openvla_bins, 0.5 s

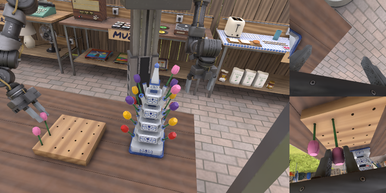R -432 86 754, 55 76 34, 23 -53 81, 26. L 264 -39 878, -7 80 59, 96 -11 26, 110. Camera 691, 7 -81 -59

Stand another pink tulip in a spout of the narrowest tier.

149 56 83 124 118 121 46 128 128 128 128 128 128 255
